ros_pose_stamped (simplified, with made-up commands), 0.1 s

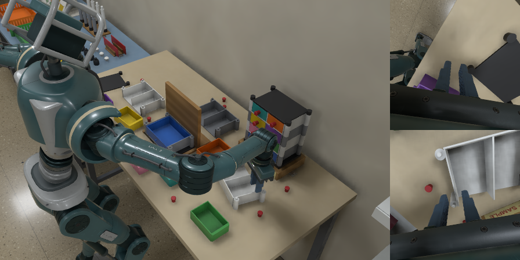R 455 -479 83, 0 0 -100, 30 95 0, 26. L 233 428 61, -1 0 -100, 93 37 -1, 16. Base. Camera -245 -1034 1088, 46 59 -66, 80 -60 2
right_pose: {position: {x: 0.4552, y: -0.4787, z: 0.0831}, orientation: {x: -0.152, y: -0.988, z: 0.000, w: 0.002}}
right_gripper: {position: 0.0257}
left_pose: {position: {x: 0.2331, y: 0.4281, z: 0.0609}, orientation: {x: -0.561, y: -0.828, z: 0.005, w: 0.003}}
left_gripper: {position: 0.0162}
base: {forward: 0.0000, left: 0.0000, turn_left: 0.000}

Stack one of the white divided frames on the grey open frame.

right_pose: {position: {x: 0.4560, y: -0.4793, z: 0.0581}, orientation: {x: -0.152, y: -0.988, z: 0.000, w: 0.002}}
left_pose: {position: {x: 0.2332, y: 0.4280, z: 0.0610}, orientation: {x: -0.561, y: -0.828, z: 0.005, w: 0.004}}
base: {forward: 0.0002, left: 0.0001, turn_left: 0.000}
